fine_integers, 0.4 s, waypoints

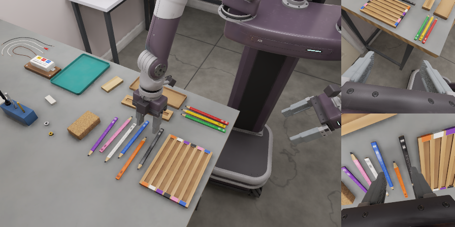R 461 -379 877, 19 -5 -98, 26 97 0, 50. L 387 40 946, 20 -70 -68, -98 -20 -8, 94. Camera 899 -180 1522, -61 -17 -78, -29 96 1
46146,-37872,87696,3876,29160,-331,5043,38714,3968,94610,19363,-16338,9189,9400

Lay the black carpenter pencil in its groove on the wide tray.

46750,-37634,87409,2416,28777,-338,5042,38716,3956,94609,19357,-16339,9206,9400
